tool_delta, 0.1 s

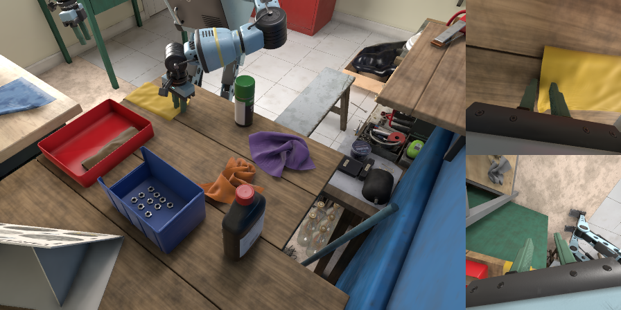R -607 637 1191, 15 98 -11, 5 10 99, 39. L -199 733 875, -8 99 6, -78 -10 62, 23. Base. Camera 750, -1 75 66, 100 1 0

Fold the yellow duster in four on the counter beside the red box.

R500500500 L500500504 B500500500
